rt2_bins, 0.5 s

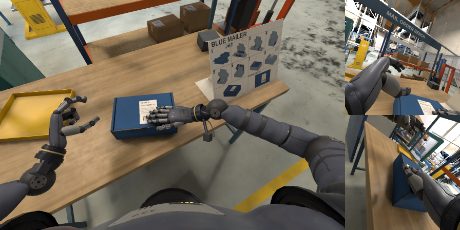R 424 -23 855, 8 32 -95, 21 92 33, 30, tips 56 104 75, 27 144 97, 6 153 102, -17 144 98, -40 123 85. L 417 237 1031, 66 -71 -24, -69 -46 -56, 55, tips 15 -11 124, 24 -82 125, 6 -82 125, -10 -41 66, -22 -39 60. Base. Head -5 57. Camera 119 -6 1428, 54 -5 -84, -9 -100 0

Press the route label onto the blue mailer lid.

0 105 98 173 128 128 128 182 128 128 128 128 127 127 123 135 122 127 131 125 128 128 128 128 128 128 128 128 128 109 128 128 128 128 128 128 128 128 128 128 128 128 128 128 128 128 128 128 128 128
